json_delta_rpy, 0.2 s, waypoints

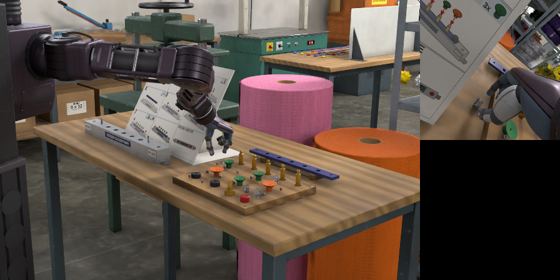R 439 -377 49, 2 3 -100, 86 -52 0, 17, tips 13 19 104, 13 60 105, 5 36 63, -9 34 55, -18 32 50. Base. Camera -1039 -1154 550, 85 46 -27, 48 -88 0

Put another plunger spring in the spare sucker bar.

{"arm": {"position": {"x": 4.4, "y": -2.9, "z": -5.5}, "rotation": {"roll": 2.7, "pitch": -1.3, "yaw": -7.5}, "thumb": {"thumb_x": 0.1, "thumb_y": -0.2, "thumb_z": 0.0}, "index": {"index_x": -0.1, "index_y": 0.2, "index_z": 0.0}, "middle": {"middle_x": 0.0, "middle_y": 0.1, "middle_z": 0.0}, "ring": {"ring_x": -0.1, "ring_y": 0.2, "ring_z": 0.1}, "little": {"little_x": 0.2, "little_y": -0.1, "little_z": -0.1}}, "base": {"forward": -0.1, "left": -0.1, "turn_left": 0.0}}
